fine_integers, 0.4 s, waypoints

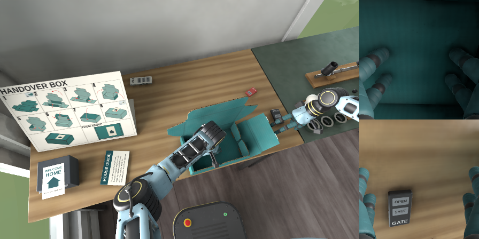R 455 -349 832, -4 31 -95, -10 95 31, 112, tips 18 -66 131, 19 66 131, -19 66 131, -19 -66 131. L 417 23 797, 0 0 -100, -11 99 0, 69, tips 18 43 131, 19 -43 131, -19 -44 131, -19 42 131. Base. Camera 221 182 1607, 41 -10 -91, -19 -98 2
45484,-34868,83173,1671,-30797,-4889,11170,1827,-6639,13142,1857,6577,13124,-1857,6585,13092,-1857,-6614,13128,41724,2262,79664,1730,-31350,1,6920,1849,4276,13097,1857,-4264,13094,-1857,-4358,13088,-1857,4247,13080,0,0,0

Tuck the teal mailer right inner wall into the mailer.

45380,-32124,82890,1661,-30809,-4829,9032,1829,-5207,13114,1857,5190,13095,-1857,5051,13073,-1857,-5227,13100,41637,2375,78548,1683,-31382,-5,7231,1775,4153,13201,1857,-4807,13123,-1857,-4393,13146,-1857,4001,13144,-7,6,1
